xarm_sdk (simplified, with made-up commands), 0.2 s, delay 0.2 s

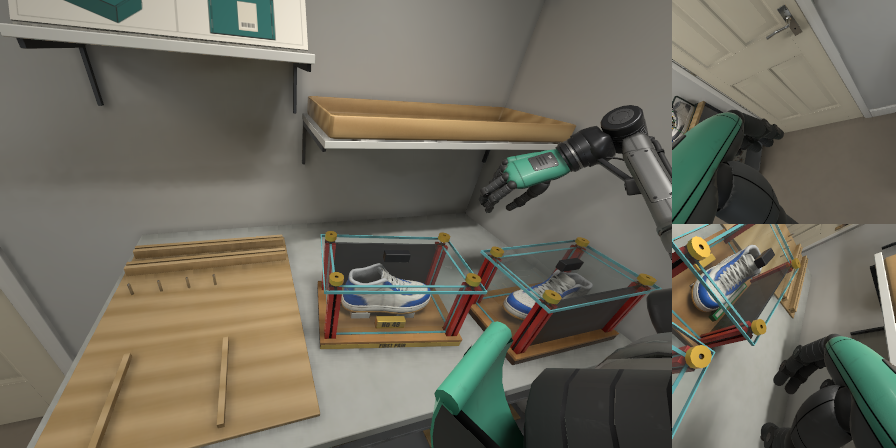R 279 -703 244, 34 -25 -91, 60 80 0, 37, tips 15 21 124, 23 73 125, 6 73 125, -10 40 66, -21 39 60. L 443 427 421, 0 1 -100, -100 0 0, 96, tips 15 12 123, 21 -106 124, 4 -106 125, -13 -107 122, -28 -104 102. Base. Head -42 26. Camera 127 -61 494, 61 -60 -52, -66 -75 9
right.set_servo_cartesian([278.9, -703.2, 244.0, -180.0, 24.8, 143.2])
right.set_gripper_position(328)
right.move_thumb(15.0, 20.7, 124.2)
right.move_index(23.3, 73.0, 125.2)
right.move_middle(6.3, 72.6, 125.5)
right.move_ring(-9.5, 40.2, 66.4)
right.move_little(-21.3, 39.3, 60.0)
left.set_servo_cartesian([443.5, 427.4, 420.6, 180.0, 0.3, -89.9])
left.set_gripper_position(850)
left.move_thumb(15.1, 12.0, 123.1)
left.move_index(21.1, -105.7, 124.2)
left.move_middle(4.0, -106.2, 125.3)
left.move_ring(-12.5, -106.9, 121.5)
left.move_little(-28.1, -104.4, 102.2)
base.move(0.0, 0.0, 0.0)
head.move(-41.7, 25.9)

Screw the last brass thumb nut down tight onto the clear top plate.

right.set_servo_cartesian([283.2, -694.0, 243.3, -180.1, 22.8, 143.1])
right.set_gripper_position(331)
right.move_thumb(15.1, 20.7, 124.3)
right.move_index(23.3, 73.2, 125.2)
right.move_ring(-9.5, 40.2, 66.3)
right.move_little(-21.0, 39.3, 60.4)
left.set_servo_cartesian([443.2, 426.9, 420.9, 180.0, 0.3, -89.9])
base.move(0.0, 0.1, 0.0)
